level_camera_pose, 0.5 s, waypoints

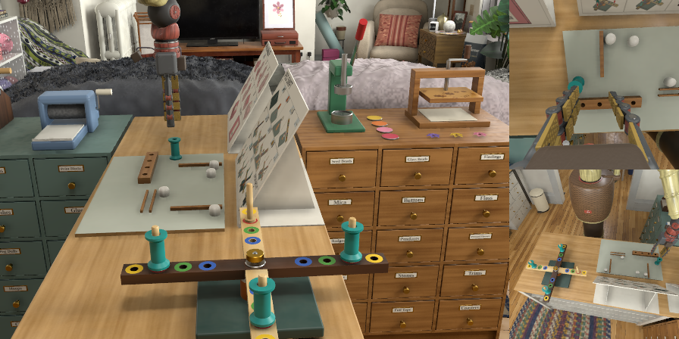R -232 427 1490, 0 100 -1, 6 -1 -100, 52. Base. Camera 574, 0 37 93, 100 1 0
R442607623500600499506499400052 B500500500

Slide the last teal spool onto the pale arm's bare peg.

R441614634500600500506500400052
